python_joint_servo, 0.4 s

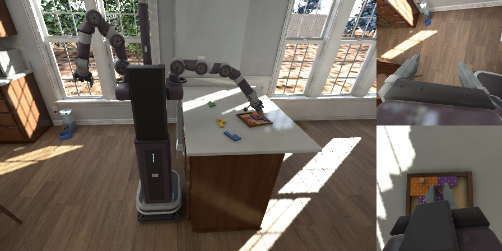R joints 96 91 -8 54 -116 -18 94, 50 -845 64, 22 -57 -79, -93 -36 0, 22. L joints 112 4 24 134 81 43 -9, 102 483 308, 57 37 -73, 8 -91 -40, 94. Torso joints 925. Base. Camera -1306 -164 769, 86 -6 -51, -7 -100 1
right.servo_j([1.681, 1.589, -0.143, 0.948, -2.018, -0.319, 1.647])
right.gripper.move(0.022)
left.servo_j([1.949, 0.061, 0.420, 2.347, 1.420, 0.743, -0.163])
left.gripper.move(0.094)
torso.move(0.925)
base.move(0.000, 0.000, 0.000)

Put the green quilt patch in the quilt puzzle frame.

right.servo_j([1.605, 1.198, 0.167, 1.244, -1.339, -0.278, 0.963])
right.gripper.move(0.028)
left.servo_j([1.948, 0.061, 0.419, 2.348, 1.420, 0.743, -0.162])
